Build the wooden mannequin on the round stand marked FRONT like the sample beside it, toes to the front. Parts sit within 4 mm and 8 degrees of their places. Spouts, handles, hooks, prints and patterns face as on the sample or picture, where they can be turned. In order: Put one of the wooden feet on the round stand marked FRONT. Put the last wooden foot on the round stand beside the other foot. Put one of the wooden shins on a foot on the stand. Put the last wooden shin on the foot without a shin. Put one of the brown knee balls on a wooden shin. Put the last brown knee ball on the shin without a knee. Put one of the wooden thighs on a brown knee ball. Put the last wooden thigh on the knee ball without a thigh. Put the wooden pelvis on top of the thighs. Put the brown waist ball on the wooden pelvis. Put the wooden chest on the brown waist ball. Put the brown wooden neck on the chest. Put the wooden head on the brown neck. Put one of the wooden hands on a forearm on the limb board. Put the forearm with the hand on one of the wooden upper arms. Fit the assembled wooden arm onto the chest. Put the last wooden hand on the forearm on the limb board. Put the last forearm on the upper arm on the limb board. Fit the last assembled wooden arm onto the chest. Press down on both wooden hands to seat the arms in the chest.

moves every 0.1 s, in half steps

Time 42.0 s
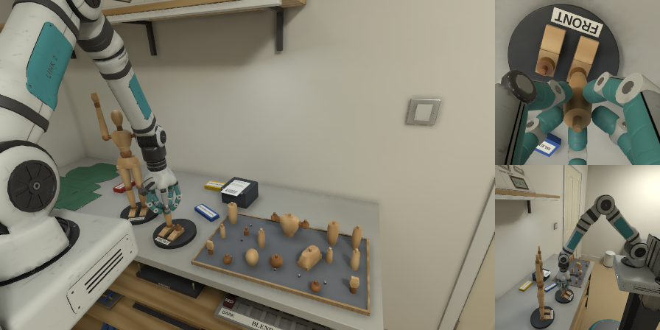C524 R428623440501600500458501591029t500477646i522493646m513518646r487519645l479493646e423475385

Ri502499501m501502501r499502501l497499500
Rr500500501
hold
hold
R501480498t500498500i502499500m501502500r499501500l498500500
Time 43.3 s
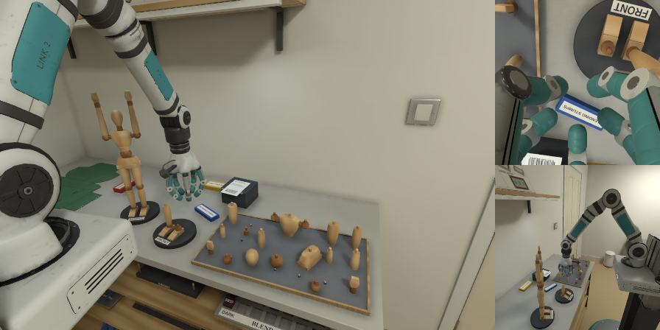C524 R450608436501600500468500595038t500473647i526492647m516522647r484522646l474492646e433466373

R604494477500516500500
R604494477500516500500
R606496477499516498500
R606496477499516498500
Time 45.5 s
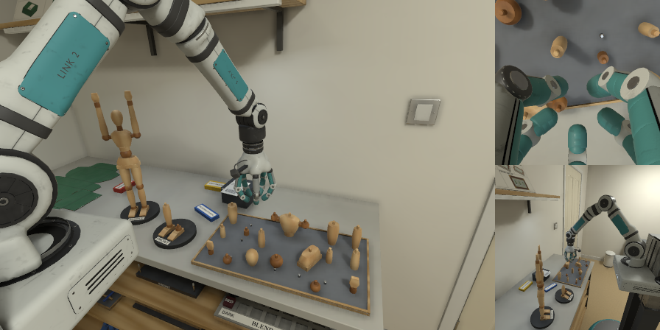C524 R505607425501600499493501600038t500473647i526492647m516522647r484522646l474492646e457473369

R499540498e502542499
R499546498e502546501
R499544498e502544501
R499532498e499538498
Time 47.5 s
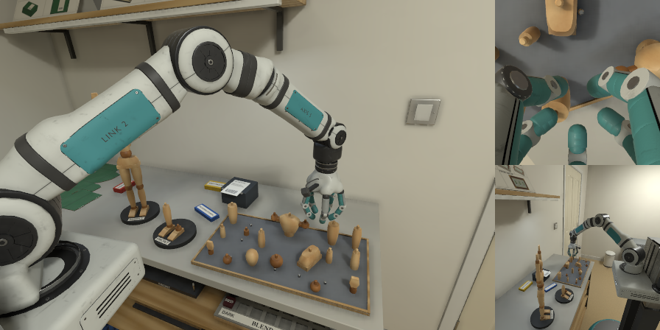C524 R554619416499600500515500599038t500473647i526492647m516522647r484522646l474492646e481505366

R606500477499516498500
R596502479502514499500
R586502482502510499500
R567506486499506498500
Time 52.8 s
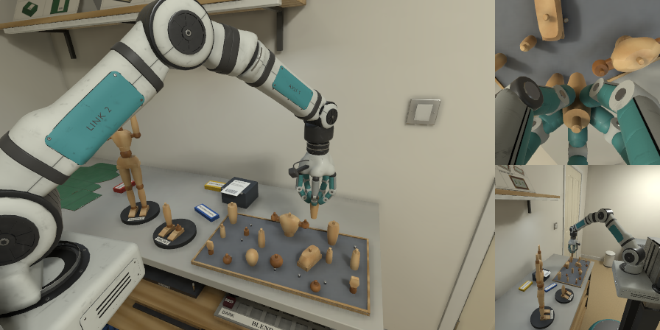C524 R545605417500600500525500597019t500483646i515496647m510514646r489515646l483494646e474495364

R388506517
R389508519501498502500
R391508518501498502500
R391508518
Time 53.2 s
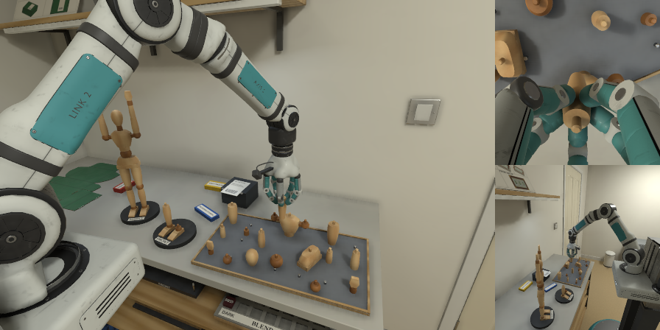C524 R522607421501600501524499597019t500483646i515495647m510514646r489515647l483494646e463486364

R391508518500498500500
R391508518
R390506516501498502500
R390506516
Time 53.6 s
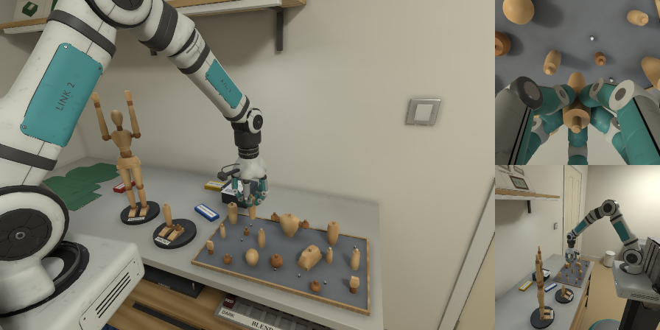C524 R499609425501600500522499597019t500483646i515495647m510514646r489515647l483494646e452480364

R391508518501498502500
R391510518
R393508517500498500500
R392508516
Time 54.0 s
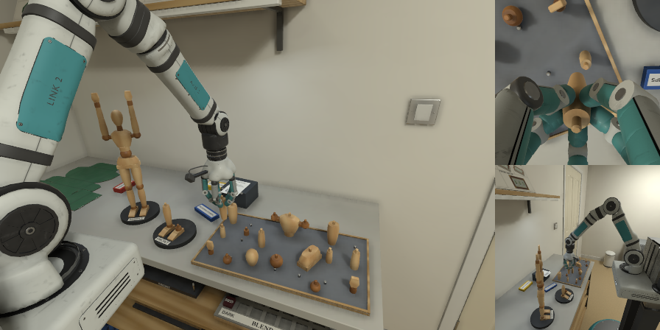C524 R475611429501600500521500598019t500483646i515495647m510514646r489515647l483494646e442476365

R392508516501498502500
R393508517
R393508517
R397508516
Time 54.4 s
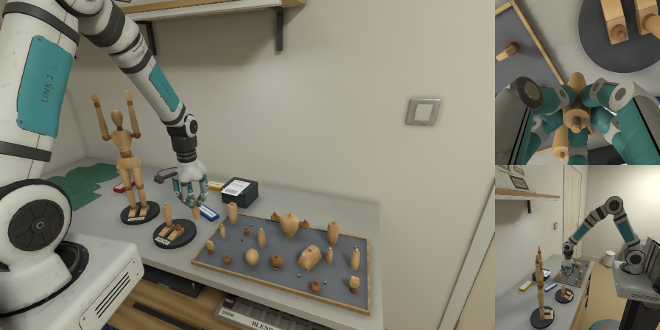C524 R452614433501600500521500598019t500483646i515495647m510514646r489515647l483494646e433475367

R404506514501498502500i482504490r510483489l517506490
R424504511
R448502508
R472502504
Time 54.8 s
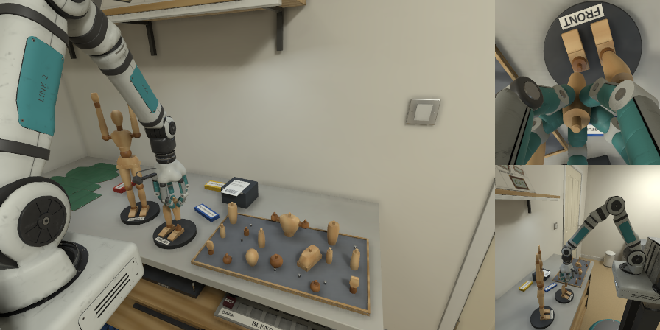C524 R437615435500600500520500598019t500483647i516495647m510514646r489515646l483494646e426475369

hold
R499498498
hold
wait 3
R505500496
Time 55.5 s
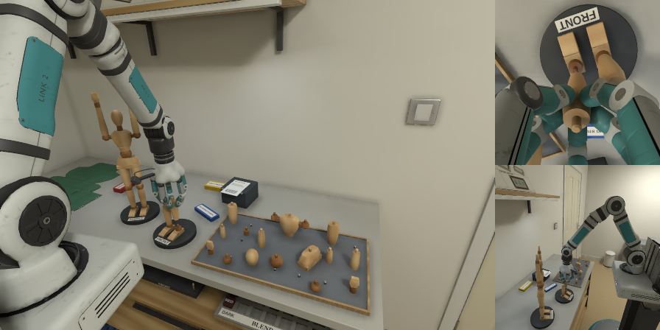C524 R436615435500600500520500598019t500483647i516495647m510514646r489515646l483494646e426475369

hold
hold
hold
R501506498
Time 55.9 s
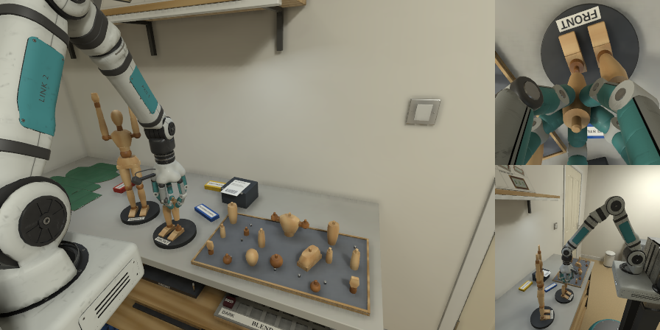C524 R437615435500600500520500598019t500483647i516495647m510514646r489515646l483494646e426475369

R501514498498500501500i481503490l517507490
R502516499
R502516499
R501514498
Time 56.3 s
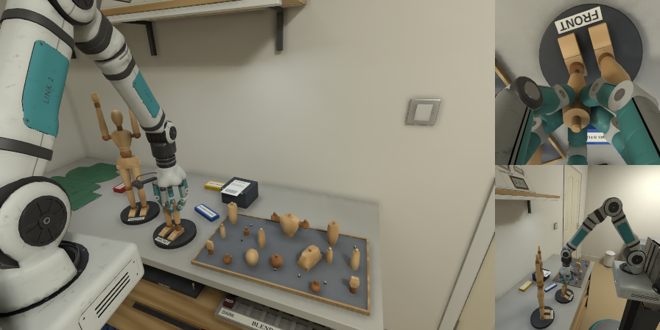C524 R437619435500600499520501598019t500483647i515495647m510514646r489515646l483494646e426477372

R501510496
R501508496
R501508498
R501508498
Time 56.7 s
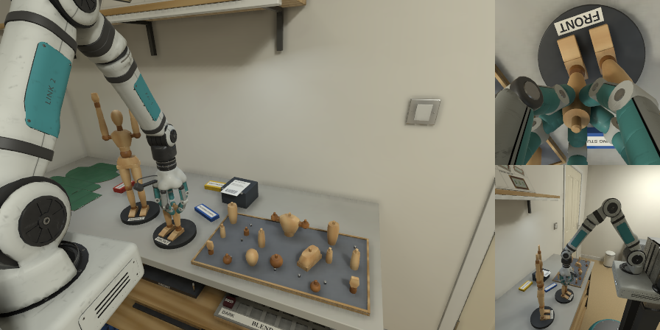C524 R437621435500600499520501598019t500483647i515495647m510514646r489515646l483494646e427478373

R501508498
hold
hold
hold
R501510496t500517490i477505486m488482486r512480486l521508486
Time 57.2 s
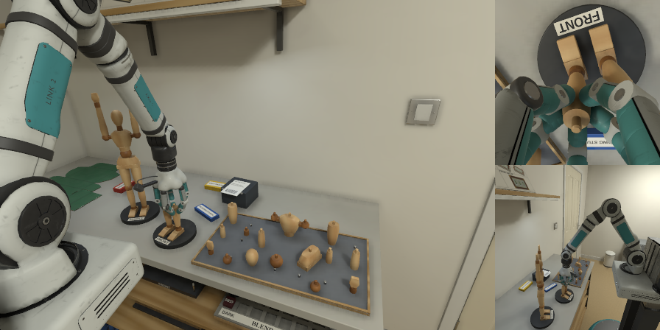C524 R437622435500600499520501598019t500483647i515495647m510514646r489515646l483494646e427478374

R500518494i476505485m487481486l522508486
R500522494t500518489r513479485l522508485
R500524494t500517490m487481486
R500520494
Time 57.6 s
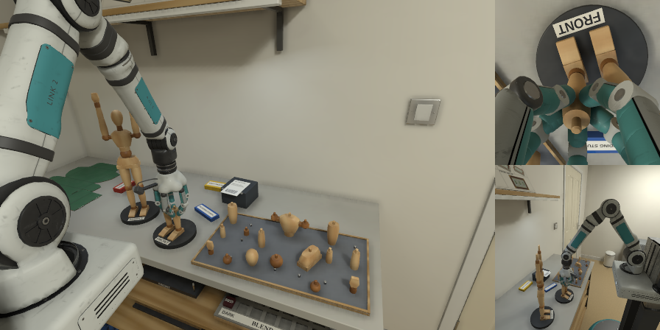C524 R437624435500600500520500598018t500483646i515495647m510514646r489515646l483494646e427479375

Ri476508484m486481485r514480485l522507486
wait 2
R501506496
R501496498
R501496498
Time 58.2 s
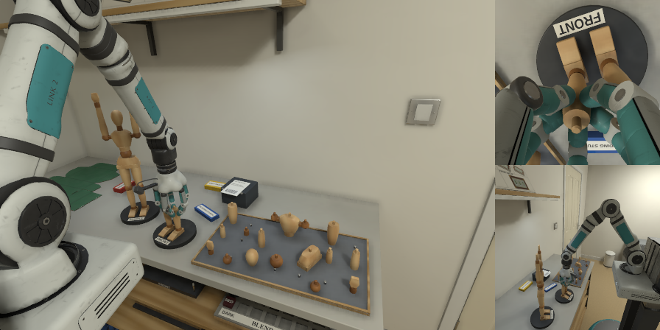C524 R437623435500600499520501598018t500483646i515496647m509514646r489515646l483494646e427479375

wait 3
Rt500513493i481505488m490485489r511485489l517506490
Rt500504498i493502497m496495497r504494497l506502497
Rt500499500i501500500m500501500r500500501l499500500
Rr500501500
Rm500500499r500500499
Rt500499499i500500499m500500499r500500499l500500499
Rt500497499i502499499m502502499r498502499l498499499
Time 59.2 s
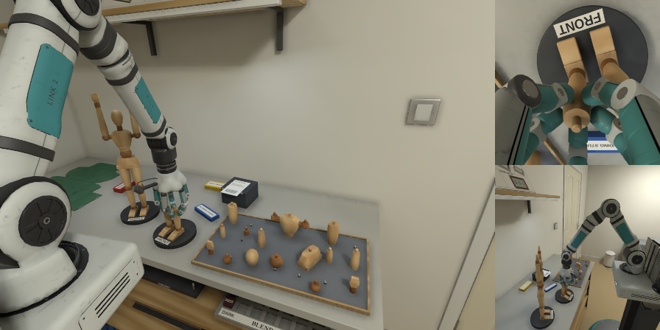C524 R437623435500600499520501598023t500481647i517496647m510516647r488517647l481494646e427479375

Rt500494500i507497500m504505500r496504500l494498500
Ri508497499m504505500r496505499l493498500
Ri505498500m503503501r498502500l496499501
Ri502499500l499500500
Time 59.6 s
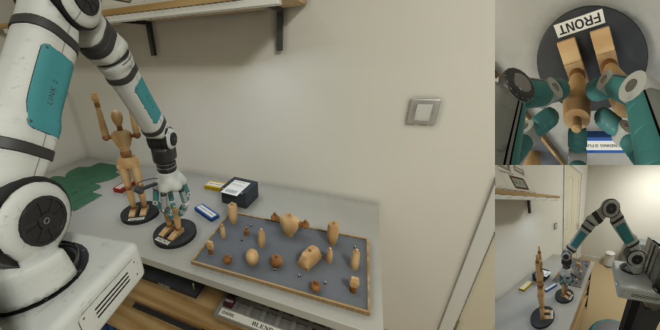C524 R437623435500600499520501598034t500475647i524493646m514520646r485521646l475492646e427479375

hold
Rl501501500
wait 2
R501478498t500497500i502499500m502502500r499502500l498499500
R505458496
R517448485500496500500i502499500
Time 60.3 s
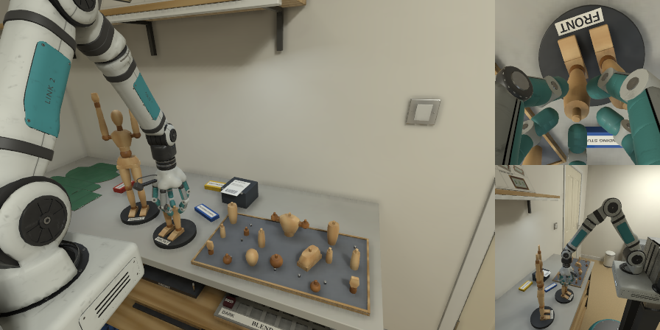C524 R437619435500600499520501598037t500473647i525492646m516521647r484522646l475492646e427477372

R534456472500488500500
R554482456500478500500
R571512443500470500500
R575530442500464500500
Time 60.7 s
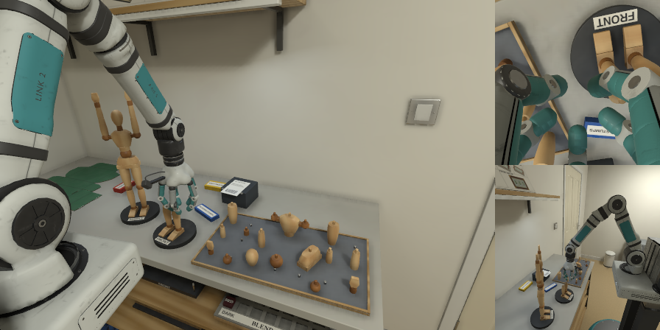C524 R445614428500600500509501600039t500472647i526492647m517522647r484522646l474492646e430473365

R572536445500462500500
R568538446499462498500
R566536446501460498500
R567538444502460499500
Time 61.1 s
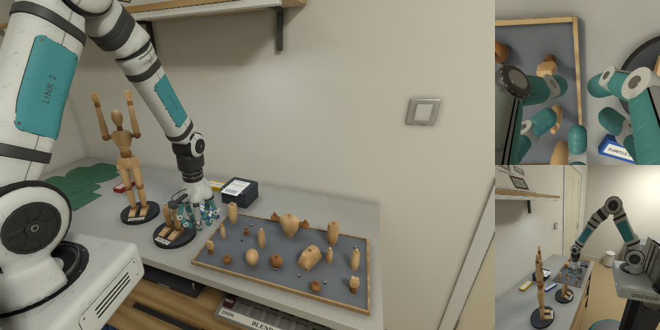C524 R462623415500600500477500597039t500472647i526492647m517522647r484522646l474492646e438475365

R571538443500462500500
R571540441499466498500
R567538444499472498500
R552528456499482498500
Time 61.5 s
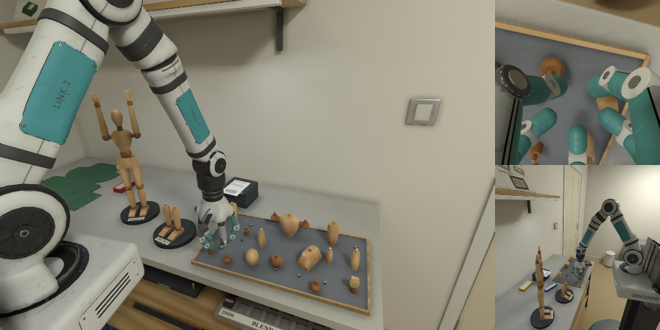C524 R476631405500600500456500590039t500472647i526492647m517522647r484522646l474492646e449479365

R534518472
R515508487
R505502495
R499498498500500500500
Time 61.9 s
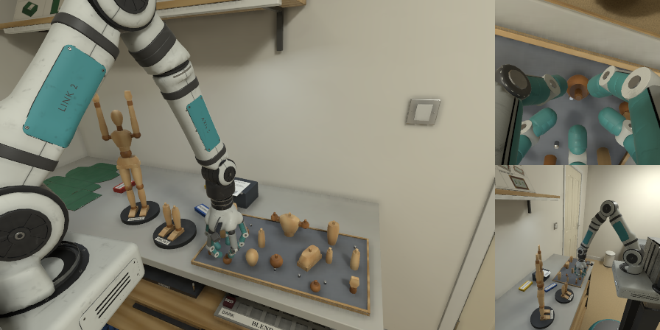C524 R482635400500600500451500587039t500472647i526492647m517522647r484522646l474492646e453481365

hold
R499498498
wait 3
R498498499
hold
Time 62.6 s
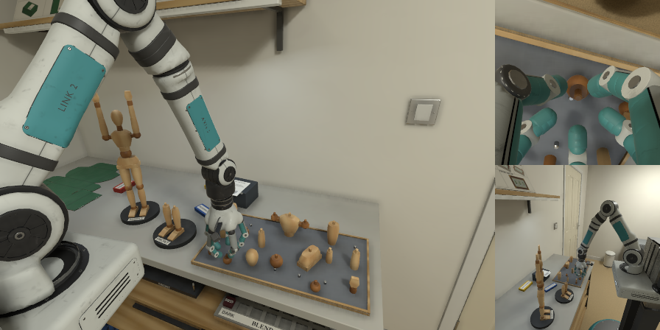C524 R482635400500600500451500587039t500472647i526492647m517522647r484522646l474492646e453481365

hold
hold
R499512498500506500500
R499524498500510500500
